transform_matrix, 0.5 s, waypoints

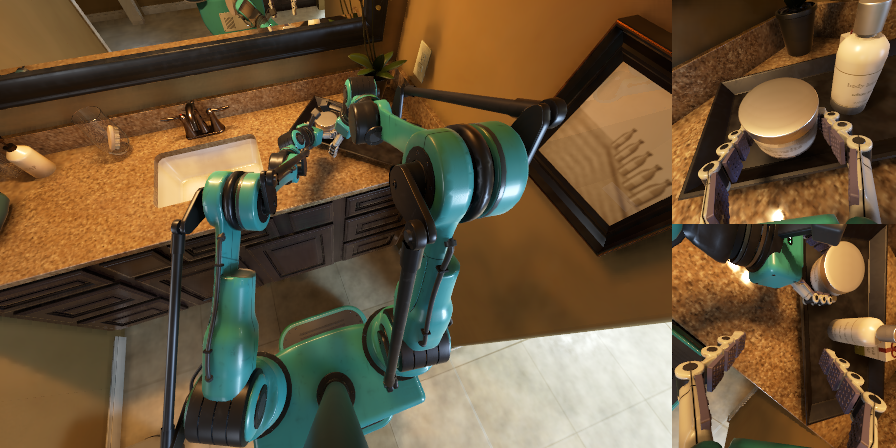R 638 -240 1045, 37 1 -93, 53 -82 20, 97. L 810 -227 964, 64 -60 -47, -68 -73 0, 80. Camera 38 -22 1662, 45 -15 -88, -31 -95 0
right matrix: 0.759 0.534 0.373 0.638 0.571 -0.821 0.013 -0.240 0.313 0.204 -0.928 1.045; gripper: 0.097
left matrix: 0.345 -0.682 0.645 0.810 -0.318 -0.731 -0.603 -0.227 0.883 0.003 -0.469 0.964; gripper: 0.080

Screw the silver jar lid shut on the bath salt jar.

right matrix: 0.761 0.536 0.367 0.638 0.572 -0.820 0.012 -0.240 0.307 0.200 -0.930 1.045
left matrix: 0.342 -0.671 0.657 0.875 -0.311 -0.741 -0.595 -0.272 0.887 -0.001 -0.462 0.936; gripper: 0.066
